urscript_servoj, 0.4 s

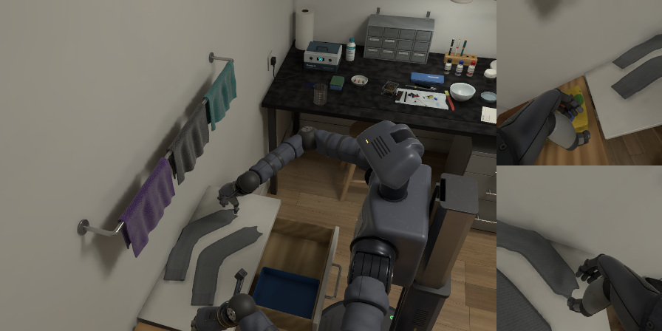R joints 75 28 -83 95 40 -93 91, 603 -116 203, 0 0 -100, 90 -43 0, 42, tips 15 18 125, 21 75 125, 4 75 125, -12 76 121, -27 78 110. L joints -3 81 6 124 65 -67 49, 463 376 267, 0 -15 -99, -98 -18 2, 38, tips 15 -21 124, 21 -73 126, 4 -73 125, -12 -74 122, -28 -76 109. Torso joints 633. Base. Camera 104 915 1458, 27 -68 -68, -95 -32 -6
servoj([1.3141, 0.4849, -1.4425, 1.6667, 0.6999, -1.6160, 1.5804]) # right
rq_move(142) # right
set_thumb([0.015, 0.018, 0.125]) # right
set_index([0.021, 0.075, 0.125]) # right
set_middle([0.004, 0.075, 0.125]) # right
set_ring([-0.012, 0.076, 0.121]) # right
set_little([-0.027, 0.078, 0.110]) # right
servoj([-0.0499, 1.4217, 0.1133, 2.1648, 1.1318, -1.1671, 0.8572]) # left
rq_move(155) # left
set_thumb([0.015, -0.021, 0.124]) # left
set_index([0.021, -0.073, 0.126]) # left
set_middle([0.004, -0.073, 0.125]) # left
set_ring([-0.012, -0.074, 0.122]) # left
set_little([-0.028, -0.076, 0.109]) # left
set_torso([0.633])
set_base([0.000, 0.000, 0.0000])

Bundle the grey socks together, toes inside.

servoj([1.3117, 0.4848, -1.4437, 1.6655, 0.6977, -1.6134, 1.5810]) # right
set_index([0.021, 0.076, 0.125]) # right
servoj([0.2618, 1.2793, -0.2094, 2.0614, 1.0878, -1.1913, 0.8883]) # left
set_middle([0.004, -0.074, 0.125]) # left
set_torso([0.634])
